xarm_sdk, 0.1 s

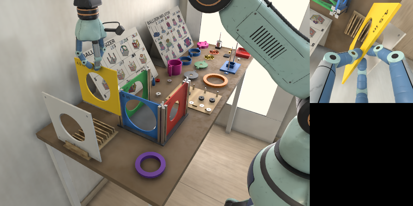R 617 80 338, 1 4 -100, 2 100 4, 10, tips 0 -6 145, 14 9 147, -14 10 147. Base. Camera 101 562 690, 41 -68 -60, -86 -51 0
arm.set_servo_cartesian([617.4, 80.3, 338.1, 177.4, 0.4, 179.1])
arm.set_gripper_position(62)
arm.move_thumb(0.0, -6.2, 145.3)
arm.move_index(13.6, 9.4, 147.0)
arm.move_middle(-13.6, 9.6, 146.8)
base.move(0.0, 0.0, 0.0)

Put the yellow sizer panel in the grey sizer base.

arm.set_servo_cartesian([598.0, 43.1, 370.2, 177.6, 0.1, 179.1])
arm.set_gripper_position(0)
arm.move_thumb(0.0, 4.1, 139.8)
arm.move_index(10.7, -0.6, 143.4)
arm.move_middle(-9.8, -0.5, 143.0)
base.move(0.0, -0.2, 0.0)
